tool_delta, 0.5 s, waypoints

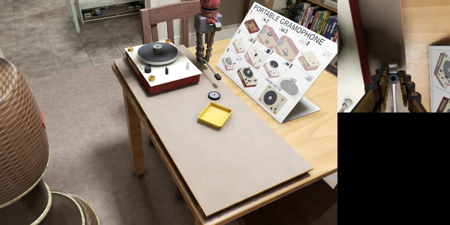R 144 567 1003, -1 100 1, 94 1 35, 19. Base. Camera 658, 0 65 76, 100 0 0

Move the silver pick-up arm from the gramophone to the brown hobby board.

R500501537499500493481 B500500500
